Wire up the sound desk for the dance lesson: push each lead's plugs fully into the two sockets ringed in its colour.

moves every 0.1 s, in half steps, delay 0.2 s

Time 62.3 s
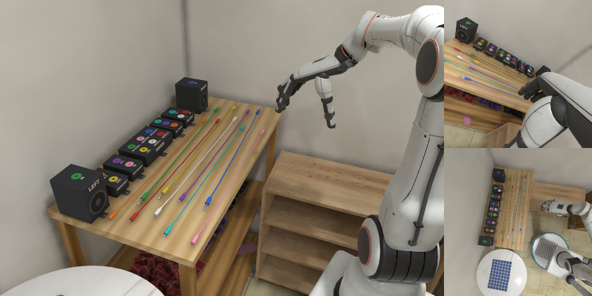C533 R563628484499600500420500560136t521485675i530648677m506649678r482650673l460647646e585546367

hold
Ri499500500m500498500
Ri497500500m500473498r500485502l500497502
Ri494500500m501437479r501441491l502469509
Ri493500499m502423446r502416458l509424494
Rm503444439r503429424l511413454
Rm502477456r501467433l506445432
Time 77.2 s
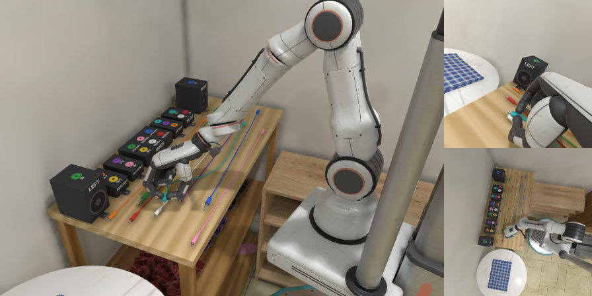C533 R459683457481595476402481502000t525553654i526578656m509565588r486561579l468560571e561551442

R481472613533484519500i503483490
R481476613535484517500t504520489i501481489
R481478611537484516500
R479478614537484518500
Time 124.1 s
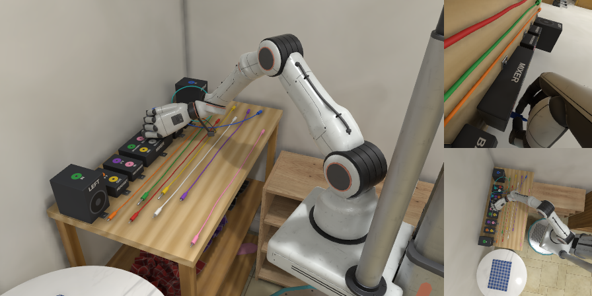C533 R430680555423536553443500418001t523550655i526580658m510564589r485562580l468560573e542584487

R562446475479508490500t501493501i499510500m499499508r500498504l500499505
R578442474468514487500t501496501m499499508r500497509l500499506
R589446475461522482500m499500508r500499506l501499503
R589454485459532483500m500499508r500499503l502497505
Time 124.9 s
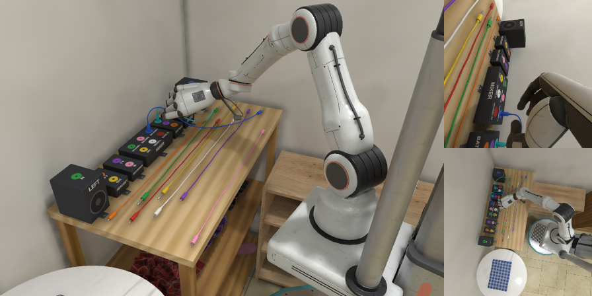C533 R460665548445566551423482439013t524542655i525591657m509561604r486558589l470556581e560561469

R544510557469556497500m500500501
R543514560471558499500r500499502
R542514558473558500500
R543512552474560502500
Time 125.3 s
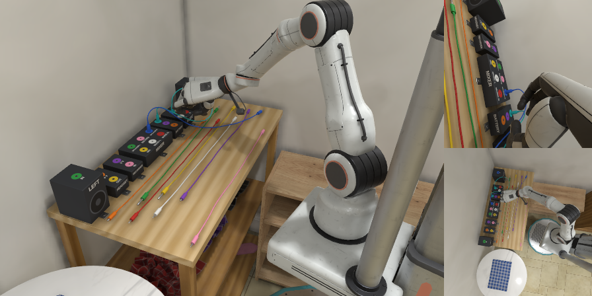C533 R472666558467582547406474480013t524542655i525591657m509561605r486558593l469555584e563558467

R546512549474560504500
R549510544477560505500
R551508542479560505500
R548506540481560505500
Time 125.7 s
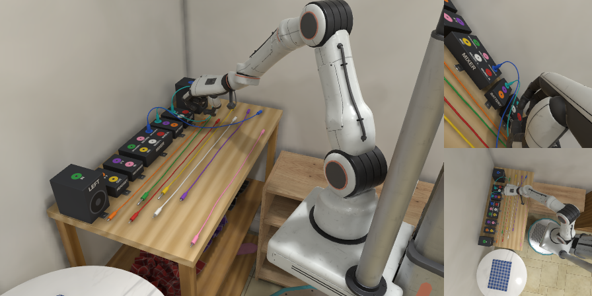C533 R482670570485591539408473527013t524542655i525591657m509561605r486557594l469555584e563558467

R548506540481562505500
R549506542483564506500
R549504542487562505500
R550504540489564507500
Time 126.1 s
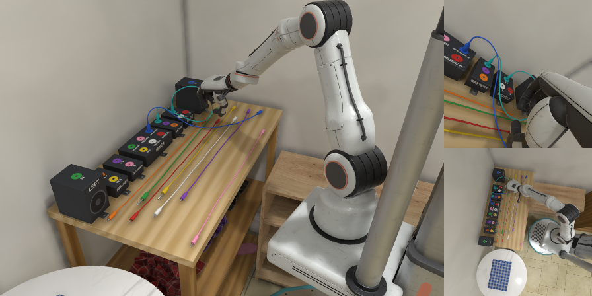C533 R494673578495596527431477569013t524542655i525591657m509561605r486557594l469555584e563559467

R548502540492564508500
R550506538494564508500
R553510535494564510500
R555512534496564511500
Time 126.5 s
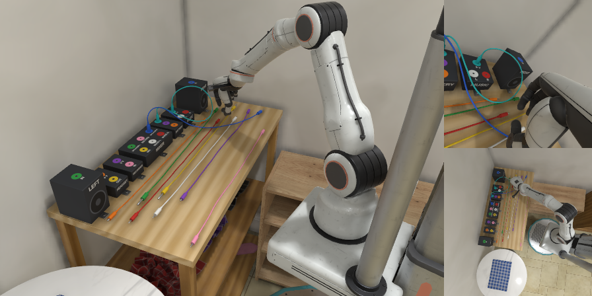C533 R504676586499598518471482594013t524542655i525591657m509561605r486557594l469555584e561561470

R557512532499562513500
R559514531501562514500
R559516533504562516500
R560518535506562517500
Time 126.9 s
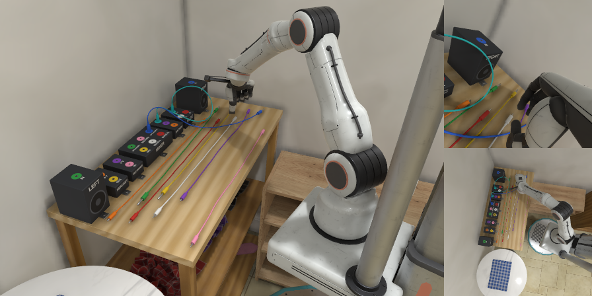C533 R516679593497599514519487597013t524542655i525591657m509561605r486557594l469555584e559564475

R559518533508562519500
R559516531510560518500
R558518530512560518500
R553518525514556515500
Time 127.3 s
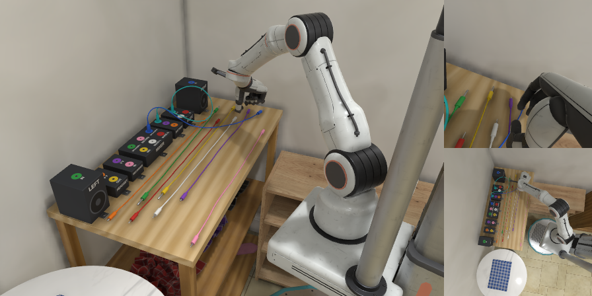C533 R528682601490598520562490578013t524542655i525591657m509561605r486557594l469555584e557570481

R546516520513550513500
R541512517511542512500
R536514514511536510500
R527516512508530506500
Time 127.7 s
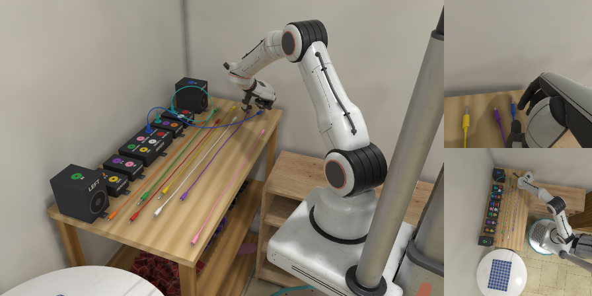C533 R541686608489593534591495542013t524542655i525591657m509561605r486557594l469555584e557577489

R519516510507522504500
R510508506505512503500
R504502501
hold
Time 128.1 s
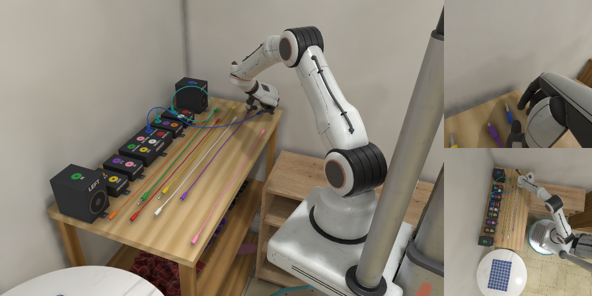C533 R546690611491591541597498524013t524542655i525591657m509561605r486557594l469555584e556581492

hold
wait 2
R499496496
hold
hold
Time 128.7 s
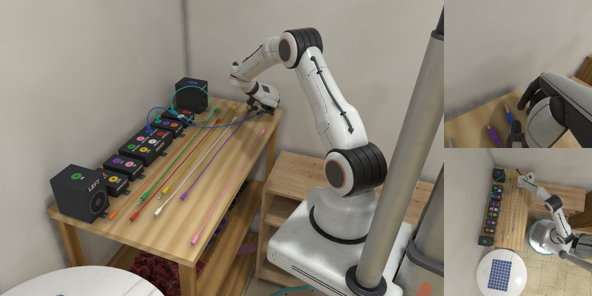C533 R546690612492591542597499522013t524542655i525591657m509561605r486557594l469555584e556581492

hold
R499506515500492498500t500497499i499502499
R499516531500484498500t500492499i499508499
R499522523500488500500t500490500i499509499
R501520506i499507500
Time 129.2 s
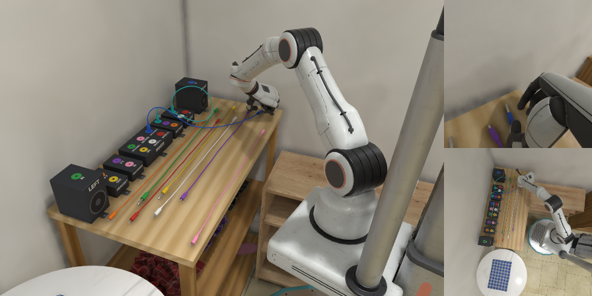C533 R546690613491591541597498525013t524542655i525591657m509561605r486557594l469555584e556582493

R501516498
R501516498
R500516498
R500512498
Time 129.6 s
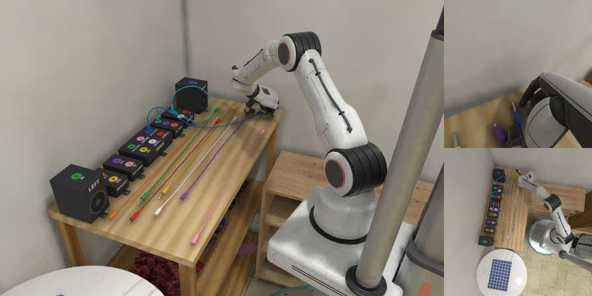C533 R546695616489591541595498530027t524532655i523600656m509562605r486557594l469555584e556585495

R501506498t499500500
hold
hold
R501504498
